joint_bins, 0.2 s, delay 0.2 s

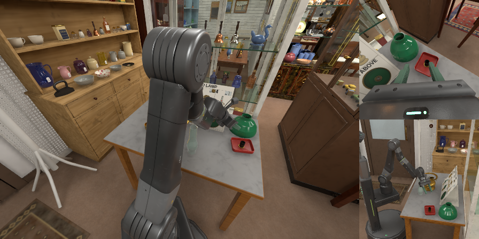R joints 51 28 108 -85 28 -67, 319 -498 174, 0 -75 -66, -100 0 0, 52. Torso joints 330. Camera -90 -32 643, 73 -28 -62, -36 -93 0

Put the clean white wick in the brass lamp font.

103 126 121 146 142 119 120 128
